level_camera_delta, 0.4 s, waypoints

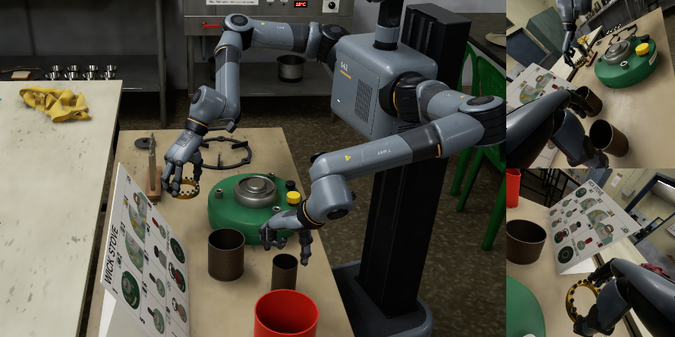R -149 844 1355, 0 100 0, -63 0 -77, 72, tips 17 4 124, 28 94 127, 6 92 124, -13 42 57. L 106 849 1086, -1 100 -1, 80 1 -60, 76, tips 17 0 124, 28 -93 125, 6 -93 125, -13 -40 67. Camera 976, 2 51 86, 100 -4 0

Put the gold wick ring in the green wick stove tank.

R638464534501454499485t500510500i500502499m500493499r500499501 L500500500500500500499t500499500i500500500m500500500r500500500
